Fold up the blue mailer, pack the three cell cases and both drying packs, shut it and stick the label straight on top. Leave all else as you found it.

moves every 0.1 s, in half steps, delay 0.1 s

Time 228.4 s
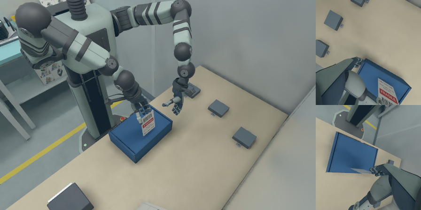C549 R488665376534579449506552585081t513484600i518594602m503595603r489596599e418569386 L514677394436557449455418465081t513531589i518390590m503389591r490389588e525601472

hold
hold
R497500497m500500499 L496498499
R496500499i500501499 L496498499
Ri500501499
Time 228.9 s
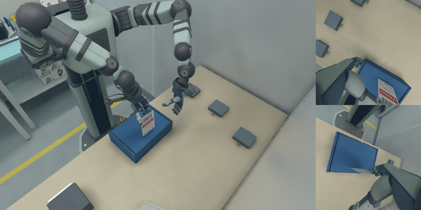C549 R488665376534579449506552585081t513484600i518595602m503595602r489596599e418569386 L514676394436557449455418465081t513531589i518390590m503389591r490389588e525601472

Rm501501500
Ri500503498
hold
hold
hold
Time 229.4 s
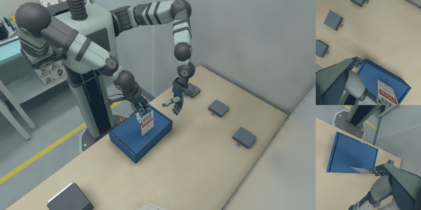C549 R488666376534579449506552585081t513484600i517593603m504596602r489596599e418569386 L514676394436557449455418465081t513531589i518390590m503389591r490389588e525601472

R499506499
R500514497501500499500m500499500
R503518497503498497500
R503518497503498497500
R501518499503498497500
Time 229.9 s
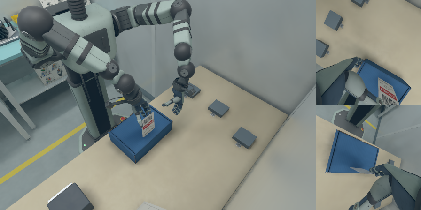C549 R488669375536579450506551586081t513484600i517593603m504595602r489596599e419571384 L514676394436557449455418465081t513531589i518390590m503389591r490389588e525601472

R500514500503498497500m499500501
R491508506501500496500
R484504513499500496500
R477504520496500496500
R472506525496500496500
